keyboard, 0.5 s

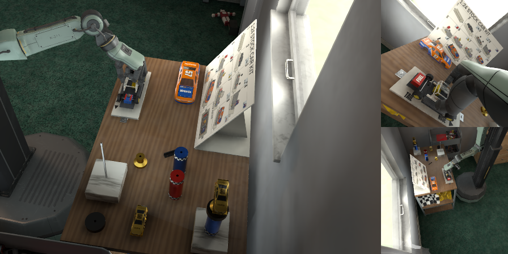R -127 1005 1031, -1 100 -9, 99 0 -13, 26, tips 20 25 149, 20 85 150, 8 54 76, -13 51 67. Camera 1850, 7 77 63, 100 -9 0

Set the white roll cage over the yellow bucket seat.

> d1 f7 s1 k3 x15
